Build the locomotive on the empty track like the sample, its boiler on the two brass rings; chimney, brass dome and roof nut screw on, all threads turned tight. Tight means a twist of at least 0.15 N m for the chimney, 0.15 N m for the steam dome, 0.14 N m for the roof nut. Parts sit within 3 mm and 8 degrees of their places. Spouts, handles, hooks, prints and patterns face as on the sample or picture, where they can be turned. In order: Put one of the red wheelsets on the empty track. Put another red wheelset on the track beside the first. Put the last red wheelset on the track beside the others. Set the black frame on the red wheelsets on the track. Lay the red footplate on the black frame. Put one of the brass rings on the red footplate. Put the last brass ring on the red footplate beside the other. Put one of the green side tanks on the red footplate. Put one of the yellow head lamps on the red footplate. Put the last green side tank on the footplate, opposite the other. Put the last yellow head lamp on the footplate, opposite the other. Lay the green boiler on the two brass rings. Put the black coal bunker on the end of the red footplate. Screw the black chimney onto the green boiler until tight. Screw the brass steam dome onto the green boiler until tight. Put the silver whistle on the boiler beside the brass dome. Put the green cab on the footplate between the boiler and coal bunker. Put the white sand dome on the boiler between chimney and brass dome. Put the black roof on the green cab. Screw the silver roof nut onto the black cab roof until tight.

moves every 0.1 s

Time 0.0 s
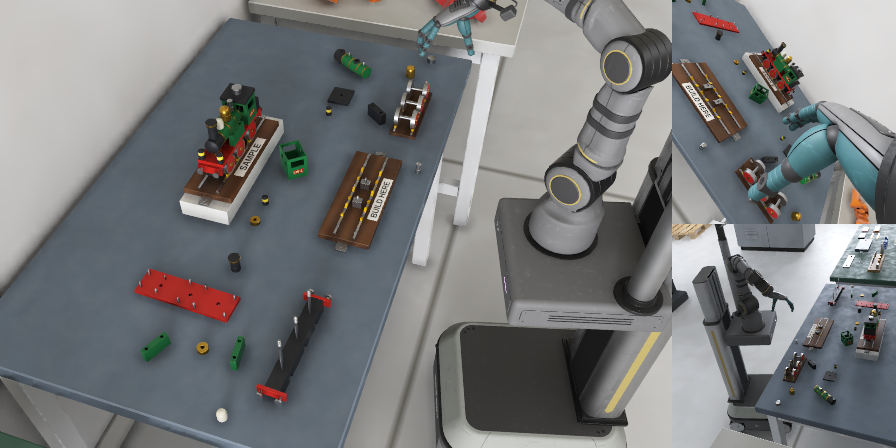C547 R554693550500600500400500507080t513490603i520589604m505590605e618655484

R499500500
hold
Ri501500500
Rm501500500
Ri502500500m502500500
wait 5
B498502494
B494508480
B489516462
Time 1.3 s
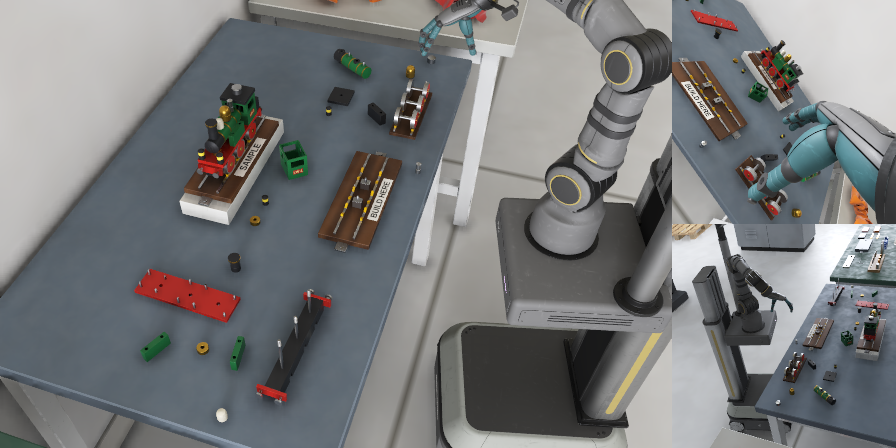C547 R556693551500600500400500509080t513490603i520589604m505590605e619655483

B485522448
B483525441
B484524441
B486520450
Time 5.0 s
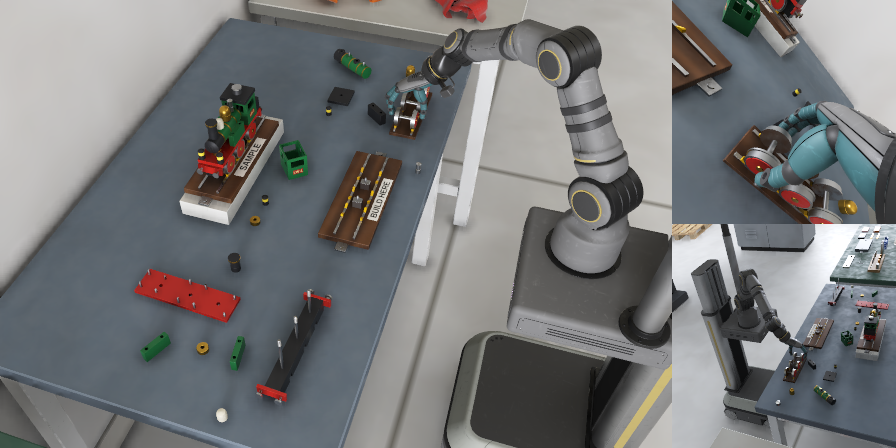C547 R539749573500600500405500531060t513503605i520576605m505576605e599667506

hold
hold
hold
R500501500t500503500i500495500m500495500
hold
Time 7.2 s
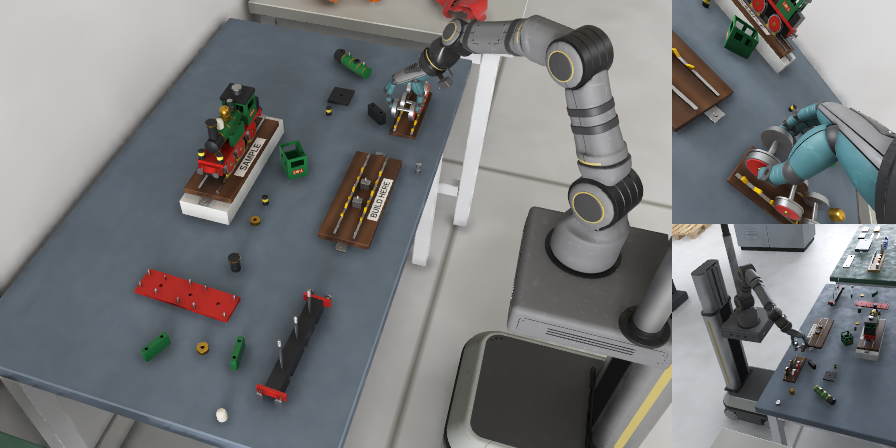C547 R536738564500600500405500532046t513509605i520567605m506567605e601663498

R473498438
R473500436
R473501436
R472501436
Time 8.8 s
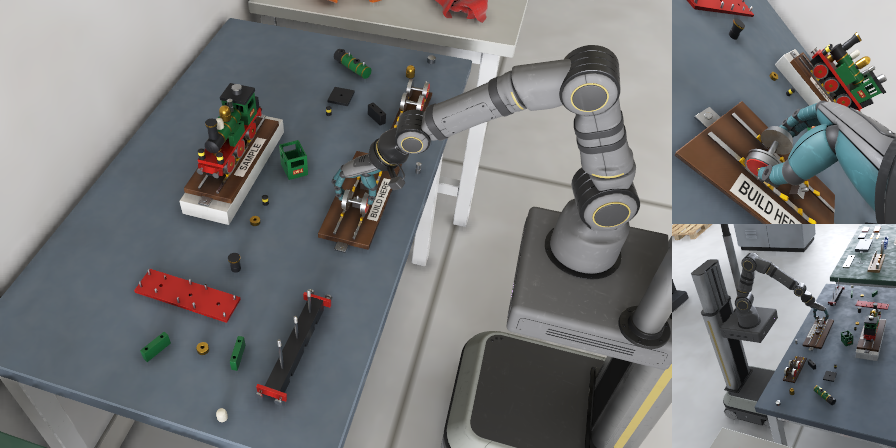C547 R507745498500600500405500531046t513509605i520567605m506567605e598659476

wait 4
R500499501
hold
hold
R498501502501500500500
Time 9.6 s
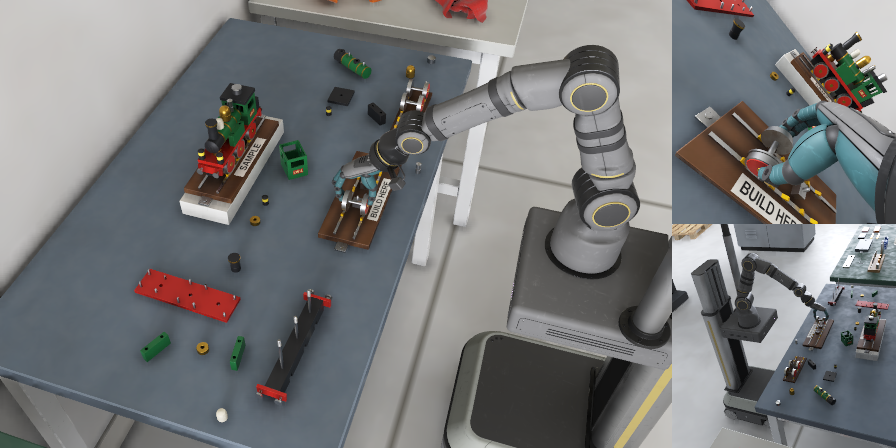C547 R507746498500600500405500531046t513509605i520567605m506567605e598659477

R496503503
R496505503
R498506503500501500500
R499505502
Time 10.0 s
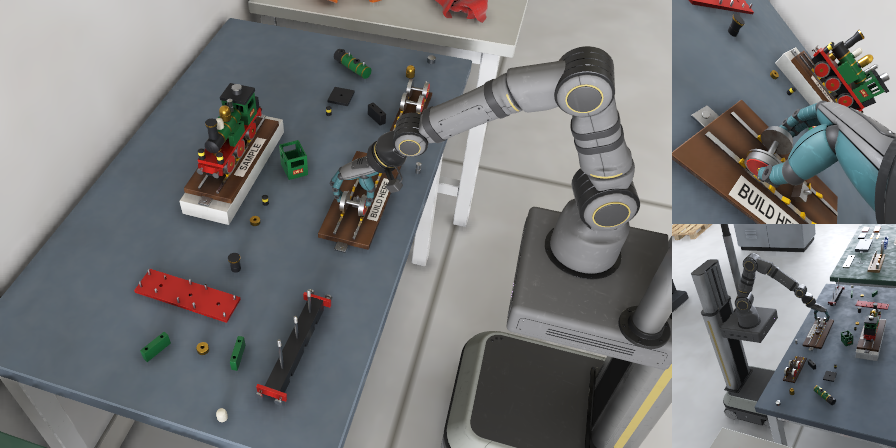C547 R506747499500600501405500531046t513509605i520567605m506567605e597659477

R500505501
R500504501
hold
hold
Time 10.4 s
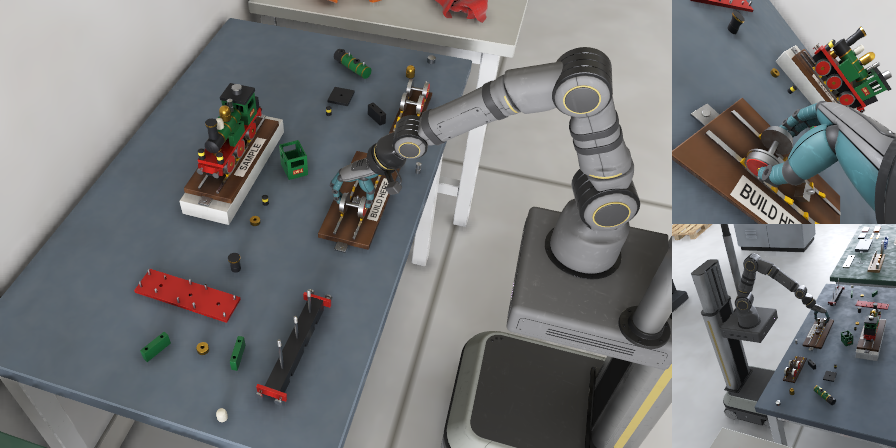C547 R506749499500600501405499531046t513509605i520567605m506567605e596660477

R499500501
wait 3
Rt501511499i500494499m499494498
Rt500501500i500501500m500500501
Rt500499500m500501500
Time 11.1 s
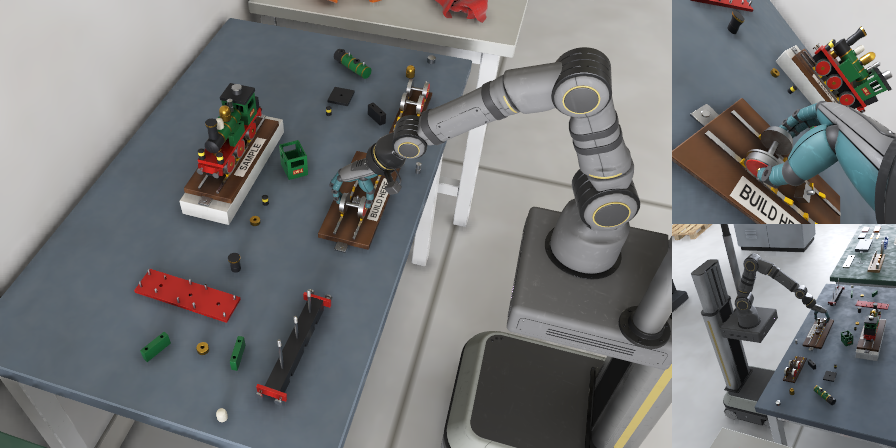C547 R506749499500600501405500531047t513507605i520567605m505567606e596660477

Rt500499500i500502500m500502500
Rt500499500i500502500m500502499
Rt500498500i500503500m500503500
Rt500494500i500507500m500507500
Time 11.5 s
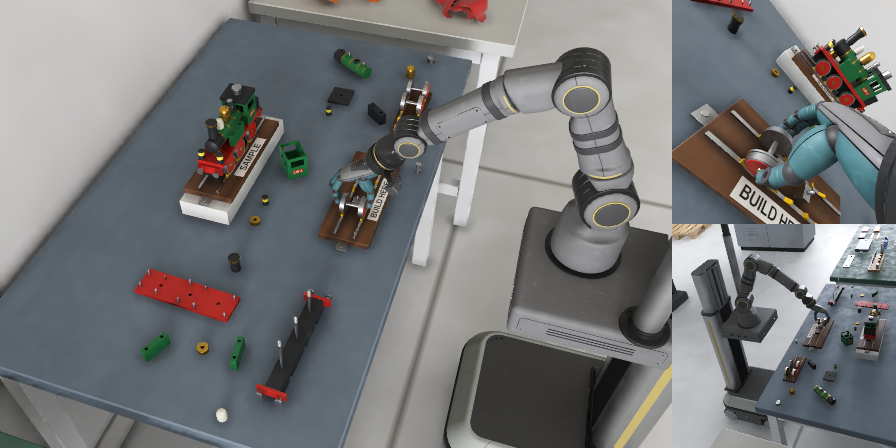C547 R506749499500600501405500531053t513505605i520571606m505571605e596660477

Rt500496500
Rt500499500
hold
R500494502
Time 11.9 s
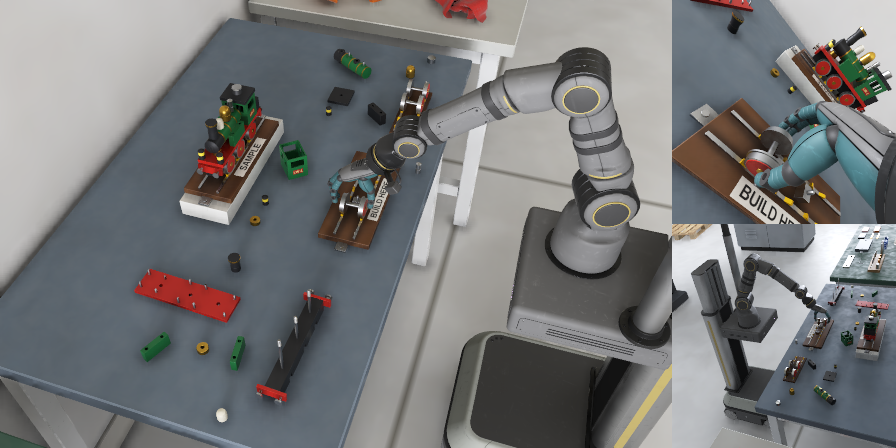C547 R506749499500600501405500531061t513502605i520576605m505576605e596660477

R501485504
R506480516
R514483533
R522489550
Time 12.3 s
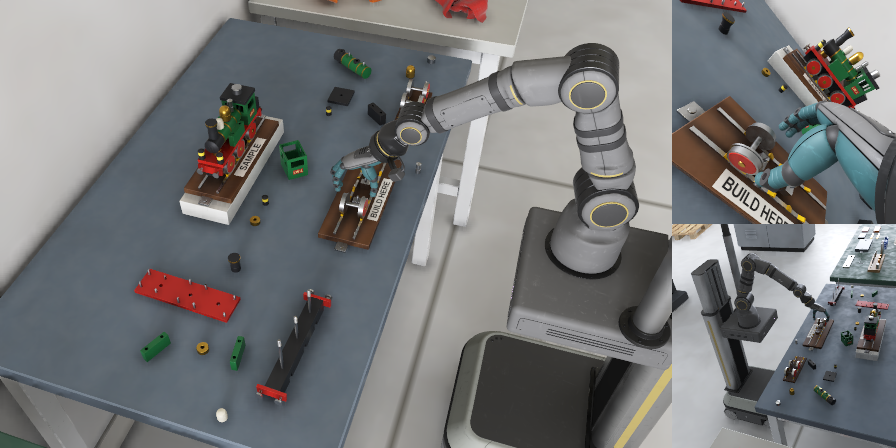C547 R508744505500600501405500532061t513502605i520576605m505576605e599659478

R527494561
R528496566
R529497567
R529497568
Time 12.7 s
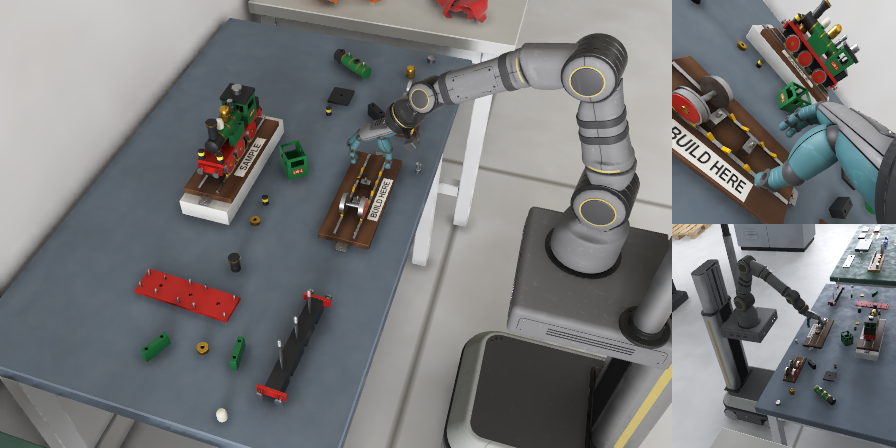C547 R516742523500600500405500532061t513502605i520576605m505576605e602658484

R529497568
R529497568
R529497568500501500500
R530497568
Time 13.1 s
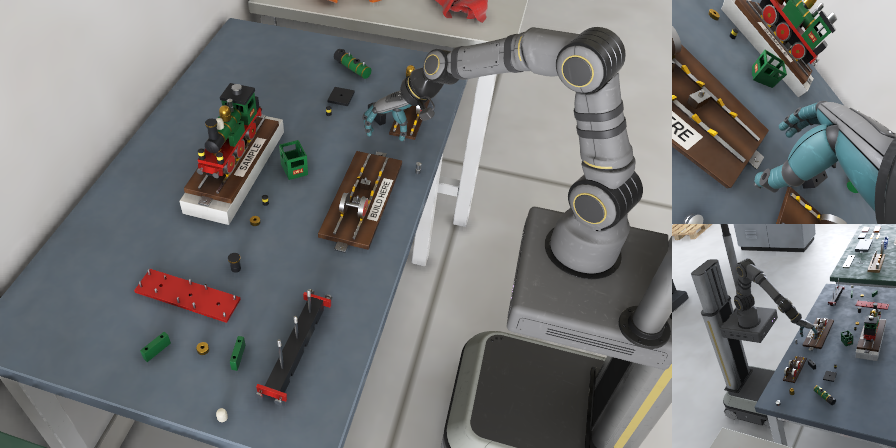C547 R526741547500600500405500532061t513502605i520576605m505576605e603660492

R530497568
R530497568
R529497567
R529498566
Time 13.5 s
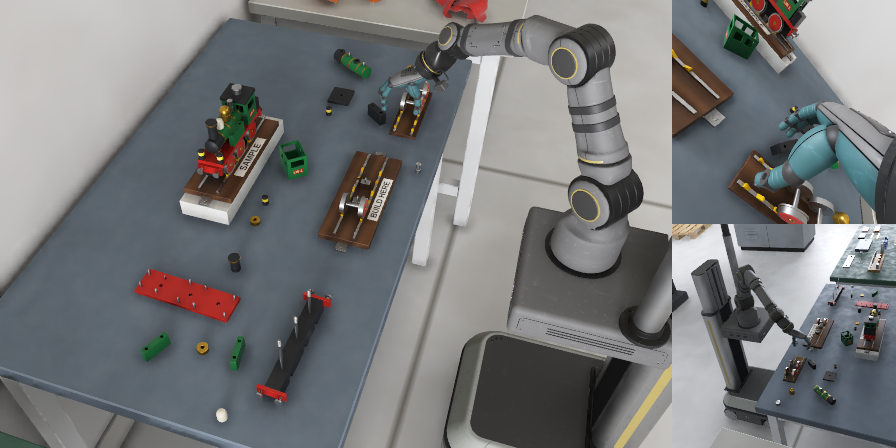C547 R536740568500600500405500532061t513502605i520576605m505576605e603664502

R528498565
R525501557
R519507543
R511510526
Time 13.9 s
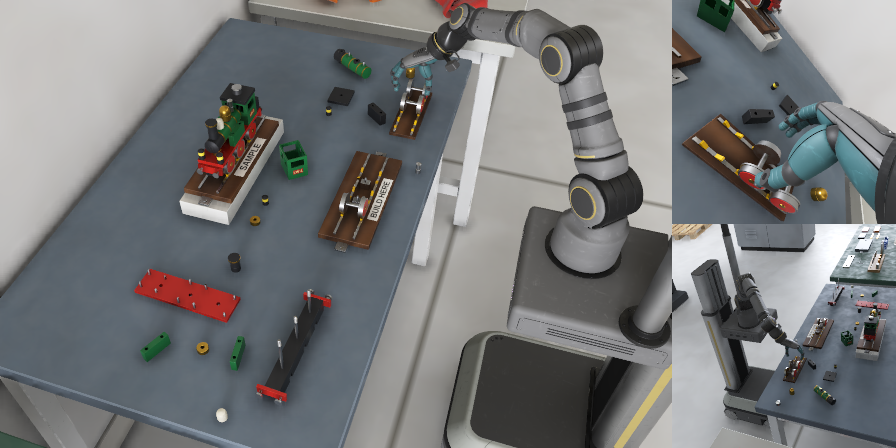C547 R543741585500600500405500532061t513502605i520576605m505576605e602670512

R505508512
hold
hold
hold
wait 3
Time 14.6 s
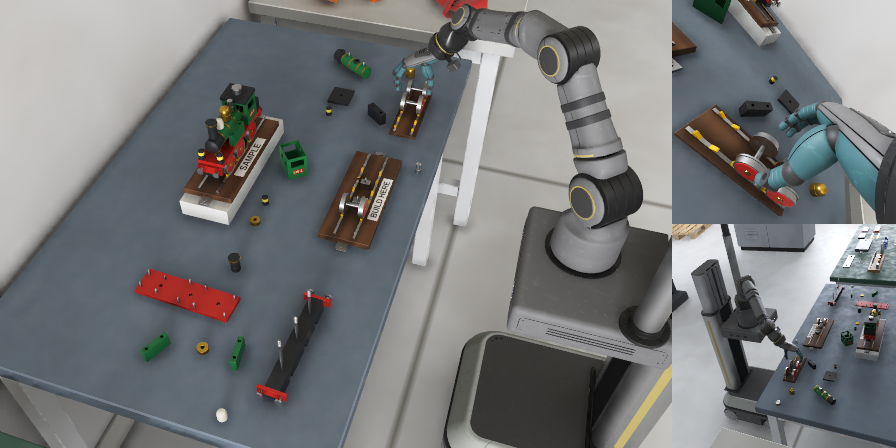C547 R544743587500600500405500532061t513502605i520576605m505576605e602672514

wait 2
R500505498
R500510498
R500515498
R500516499
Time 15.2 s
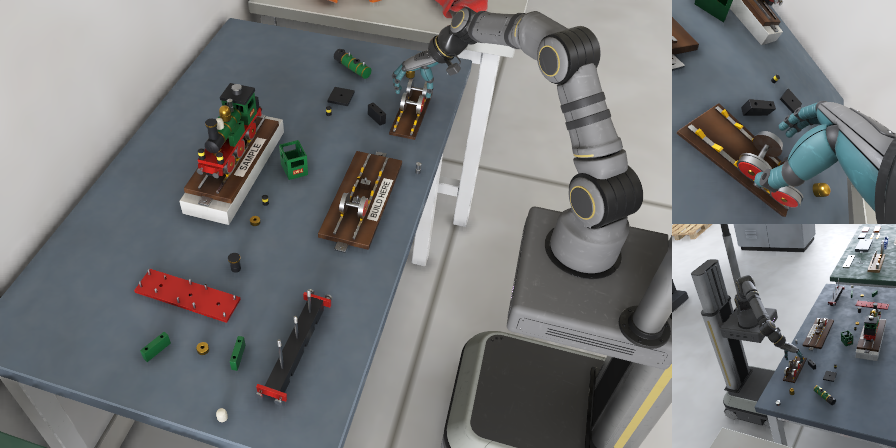C547 R544744587500600500405500532061t513502605i520576605m505576605e602672515

R500514499
R500511500
R500507500
R500504500
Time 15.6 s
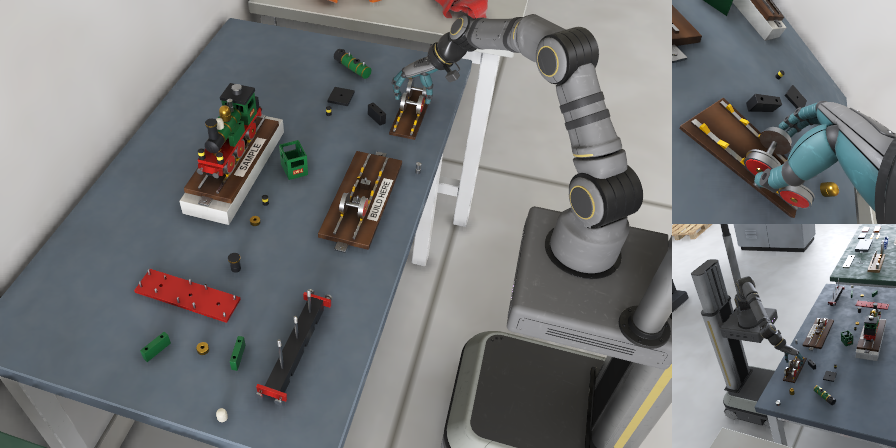C547 R544749587500600500405500532061t513502605i520576605m505576605e602673516

hold
hold
hold
Rt500505500i500496500m500495500
R500501500
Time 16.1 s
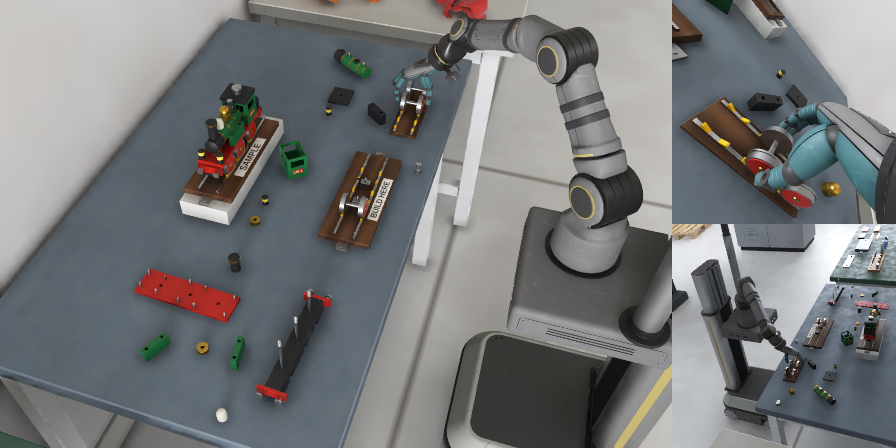C547 R544750587500600500405500532059t513503605i520575605m505575605e602674516

Ri500496500m500495500
Rt500504500i500495500m500495500
Rt500504500m500495500
Rt500504500i500495500m500499500
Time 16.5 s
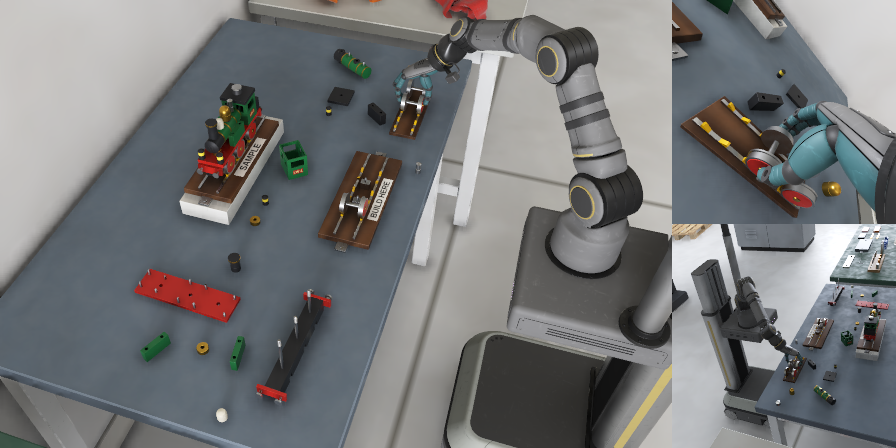C547 R544750587500600500405500532049t513508605i520570605m505569606e602674516

Rt500501500i500500499m500499500
Rt500508500i500497500m500495499
Rt501516498i499493499m500491498
R500498500t501521497i499490499m500489497
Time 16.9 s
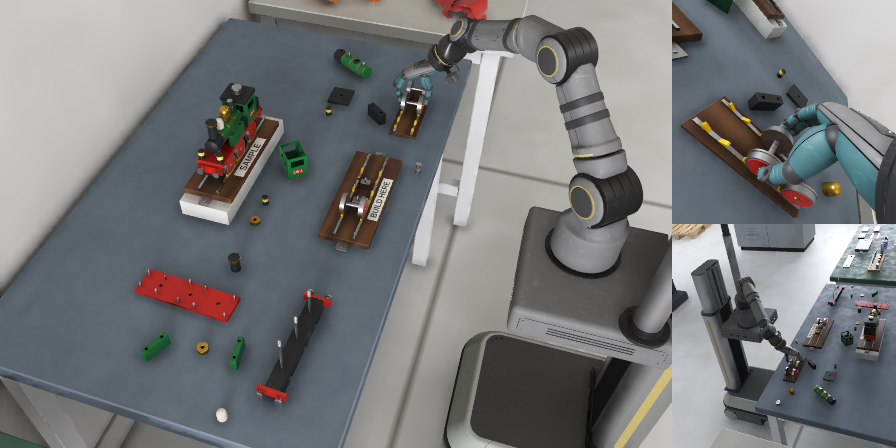C547 R544750587500600500405500532047t513509605i520569605m505569606e602674516

R500491500
R499482498t501521496i499489499m500488497
R495475489
R489473477
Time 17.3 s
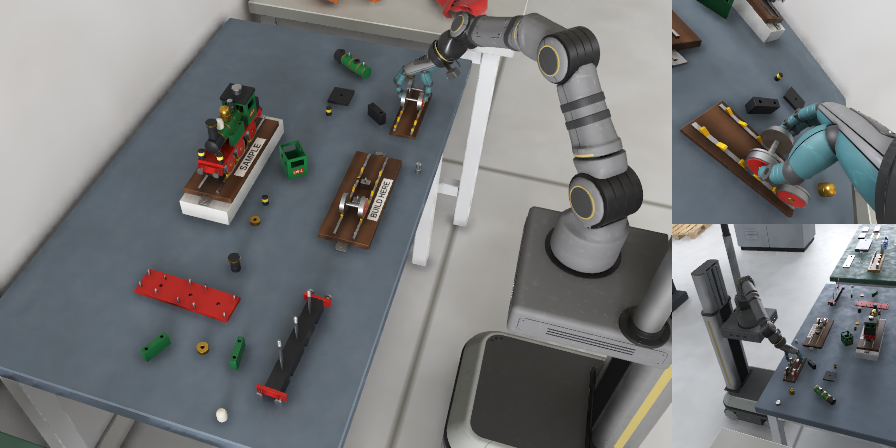C547 R544746586500600500405500532046t513510604i520568605m506568605e603672514

R482479462
R477487449
R474494441
R473497437
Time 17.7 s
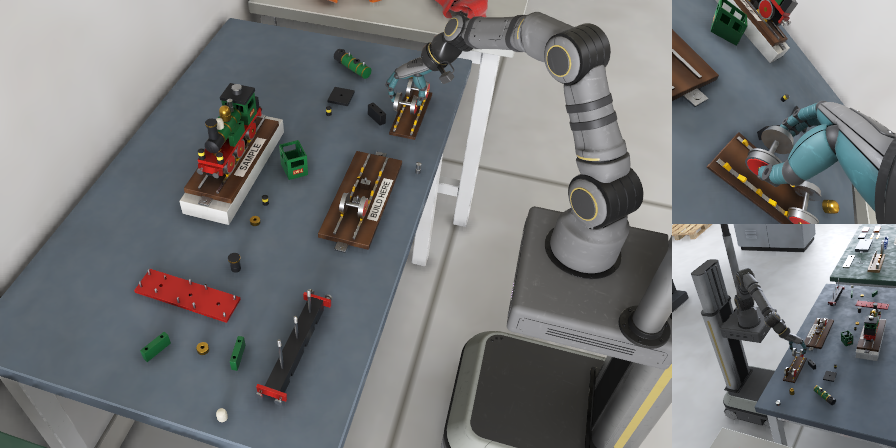C547 R538741572500600500405499533046t513510604i520568605m506568605e603665505

R472497436
R472498435
R472498436
R472498436
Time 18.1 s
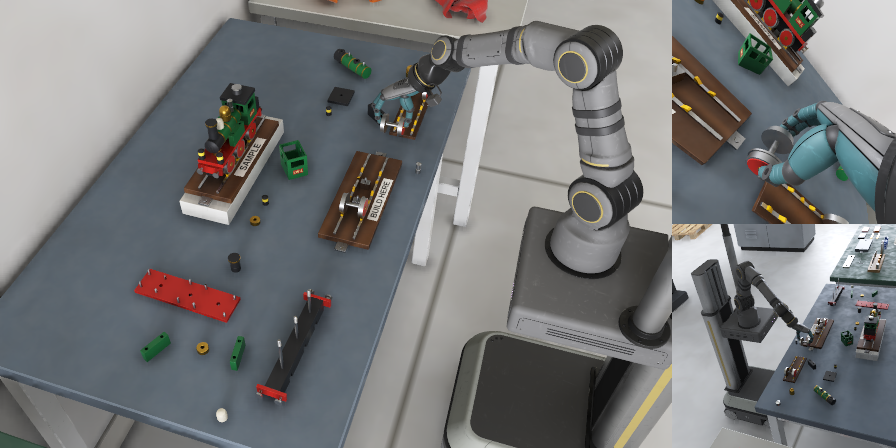C547 R529740552500600500405500533046t513510604i520568605m506568605e603660494

R472497436500499500500
R472497436
R472497436
R472498437
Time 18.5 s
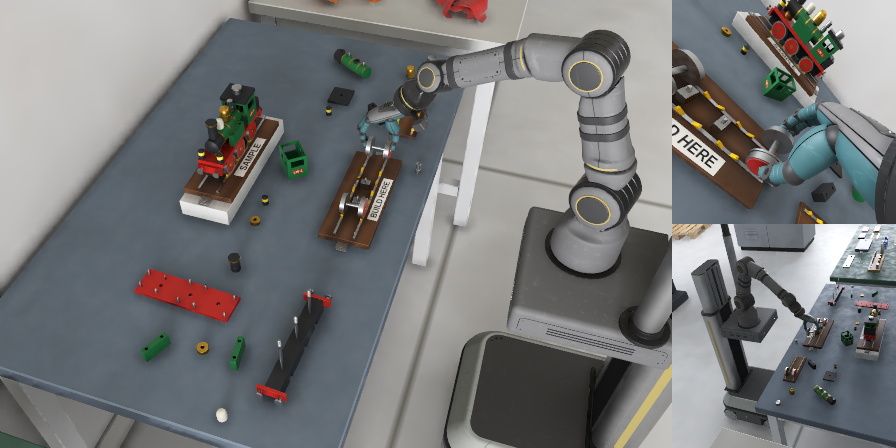C547 R520740531500600501405500532046t513510604i520568605m506568605e604658486

R473502439
R475506445
R482513460
R489518476
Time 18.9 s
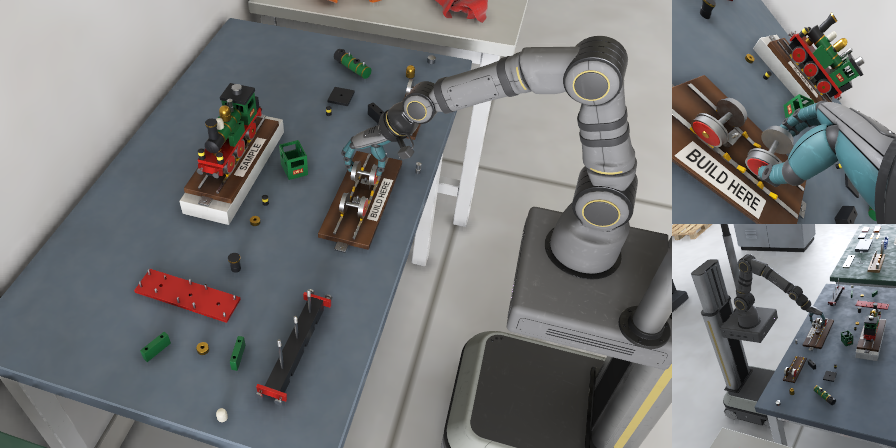C547 R512741514500600501405500532046t513510604i520568605m506568605e602658482

R496515490
hold
R500503500
hold
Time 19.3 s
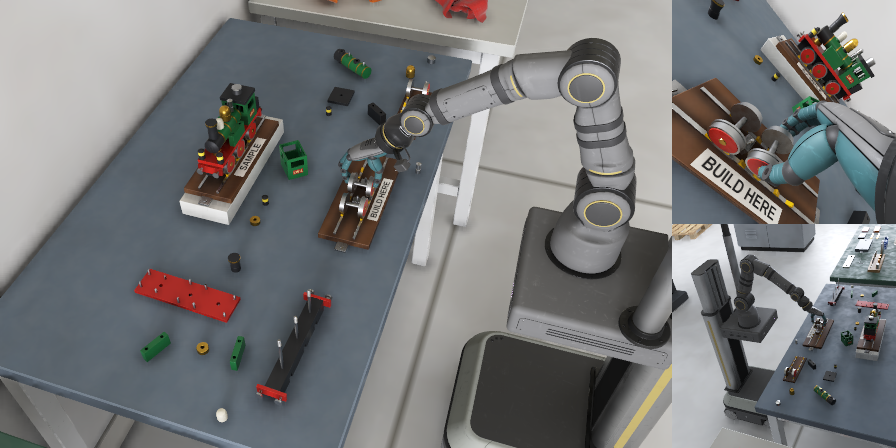C547 R511745511500600501405500532046t513510604i520568605m506568605e600659481

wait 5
R500500501
hold
hold
R500499501
hold
hold
R500502501
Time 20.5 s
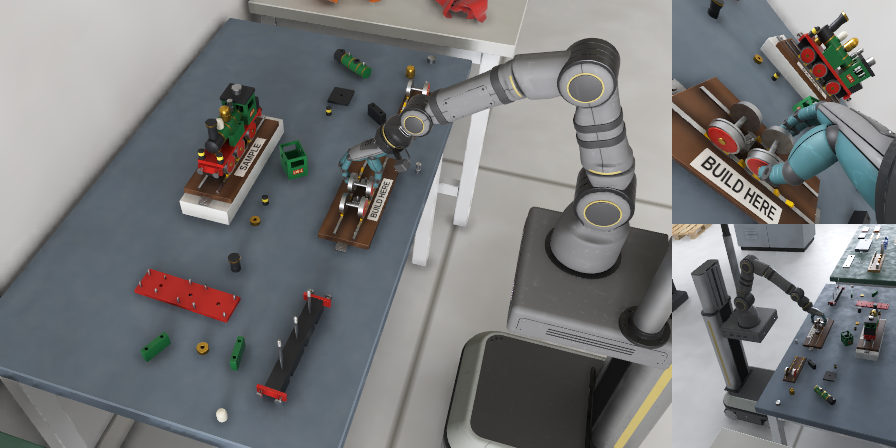C547 R511746511500600501405500532046t513510604i520568605m506568605e600659482

R500504501
R500506501
R499506500
R499506500
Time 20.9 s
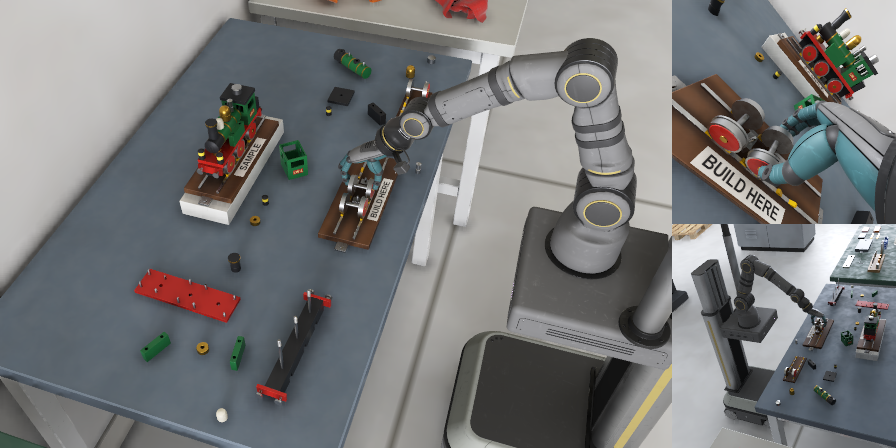C547 R511747511500600501405500532046t513510604i520568605m506568605e599659482

R500505500
hold
R500501501
R499500501
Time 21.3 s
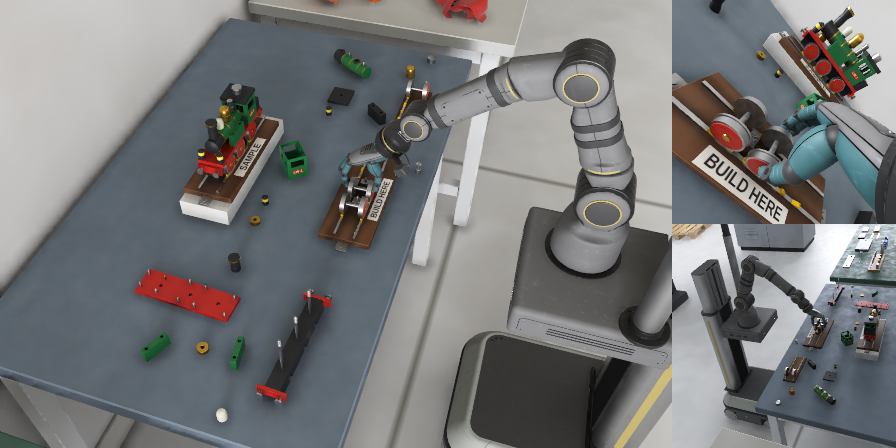C547 R511749511500600501405500532046t513510604i520568605m506568605e598659482

R498500501
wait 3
Rt500511499i500495500m499494499
Rt500501500i500501500m500500501
Rt500499500m500501500
Rt500499500i500502500m500502500
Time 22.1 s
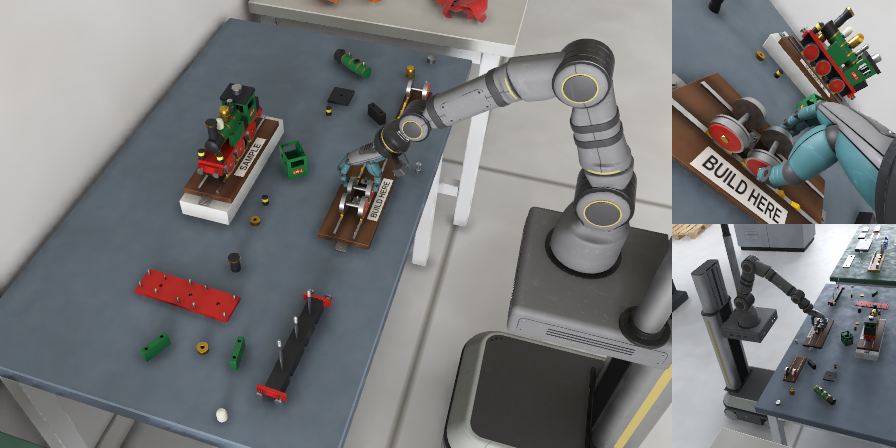C547 R510749511500600501405500532049t513507604i520569605m505569605e598659482

Rt500499500i500502500m500502499
R500499500t500498500i500503500m500503500
Rt500494500i500505500m500505500
Rt500495500m500505500
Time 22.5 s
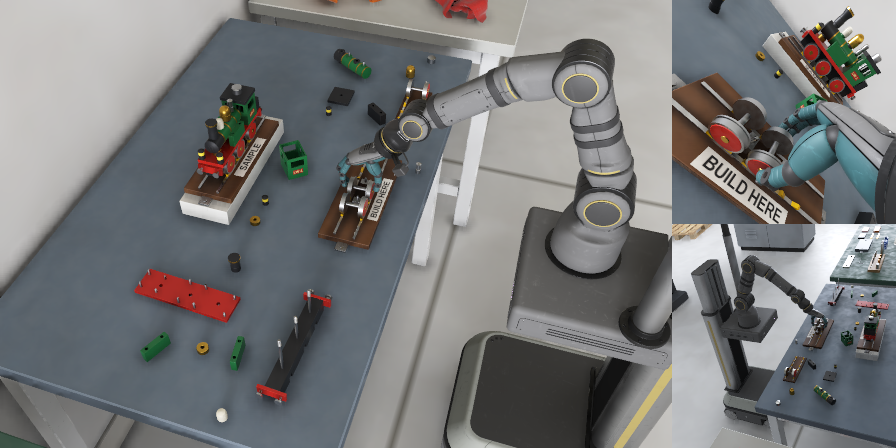C547 R510748511500600501405500532057t513504604i520574605m505573605e598659482

Rt500497500i500503500
R500500501
R500495502t500501500
R502485505
R507481516
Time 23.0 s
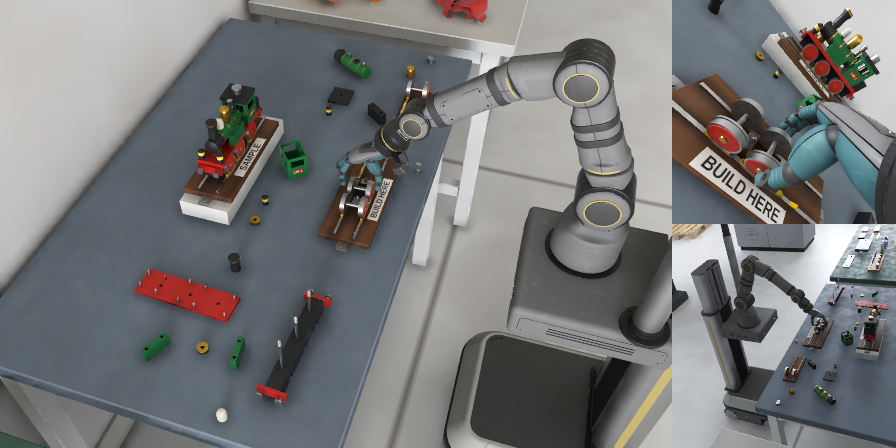C547 R510747512500600501405500532060t513503604i520575605m505576605e599659482

R515483534
R522490552
R526494563
R528496567
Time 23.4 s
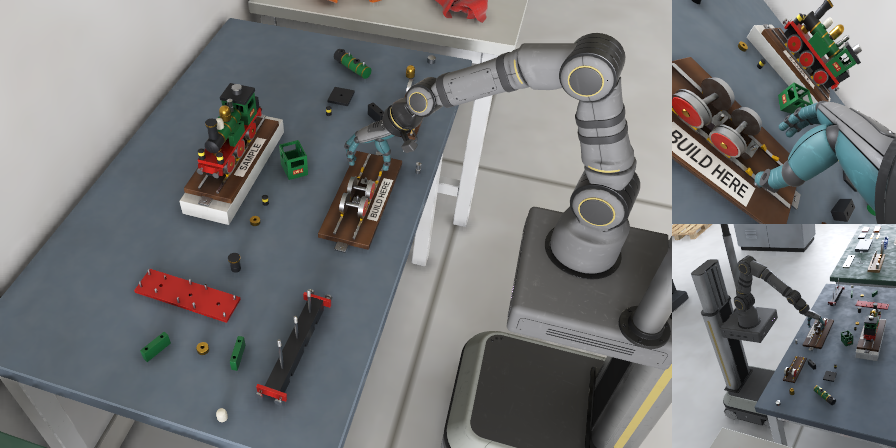C547 R516743525500600500405500532060t513503604i520575605m505576605e602659486

R529497568
R529497568
R529497569
R529497568
